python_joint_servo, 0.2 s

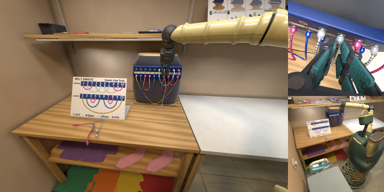R joints 148 39 49 96 -71 -75 58, 793 -262 1121, 43 -11 -90, -25 -97 0, 12. Torso joints 414. Head -9 28. Camera 139 -15 1290, 87 -14 -47, -16 -99 0
arm.servo_j([2.586, 0.682, 0.862, 1.676, -1.235, -1.307, 1.019])
arm.gripper.move(0.012)
torso.move(0.414)
head.move(-0.157, 0.489)

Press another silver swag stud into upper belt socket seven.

arm.servo_j([2.585, 0.682, 0.860, 1.678, -1.243, -1.299, 1.023])
arm.gripper.move(0.022)
